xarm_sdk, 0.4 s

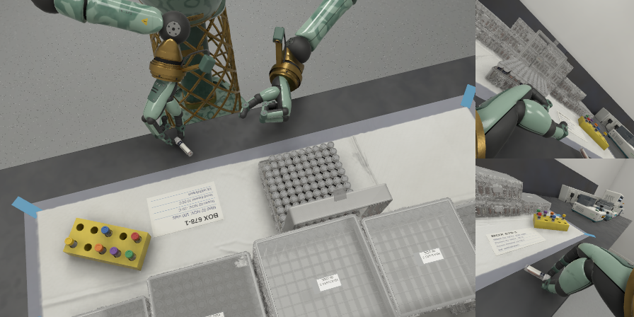R 488 -104 21, 42 19 -89, 43 -90 0, 3, tips 13 27 105, 13 47 106, 6 37 57. L 510 36 57, 26 -97 0, -97 -26 0, 0, tips 13 -26 103, 19 -38 45, 5 -36 42. Camera 891 -72 705, -43 10 -90, 26 97 -2
right.set_servo_cartesian([487.8, -103.7, 21.1, 179.7, -27.3, 25.4])
right.set_gripper_position(29)
right.move_thumb(12.9, 26.7, 104.9)
right.move_index(13.4, 47.2, 105.5)
right.move_middle(5.5, 36.9, 57.3)
left.set_servo_cartesian([509.8, 36.2, 57.1, 144.2, -89.7, -39.1])
left.set_gripper_position(0)
left.move_thumb(13.4, -25.6, 102.6)
left.move_index(18.8, -37.7, 44.5)
left.move_middle(4.6, -36.4, 41.6)

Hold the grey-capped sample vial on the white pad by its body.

right.set_servo_cartesian([483.2, -114.2, 19.3, 179.6, -27.1, 9.1])
right.set_gripper_position(0)
right.move_thumb(14.9, 32.7, 104.0)
right.move_index(14.4, 43.2, 104.5)
right.move_middle(5.5, 36.8, 57.2)
left.set_servo_cartesian([509.8, 36.4, 57.1, 142.4, -89.8, -37.3])
left.set_gripper_position(6)
left.move_thumb(13.3, -25.4, 102.2)
left.move_index(18.9, -38.4, 44.1)
left.move_middle(4.6, -37.2, 41.2)
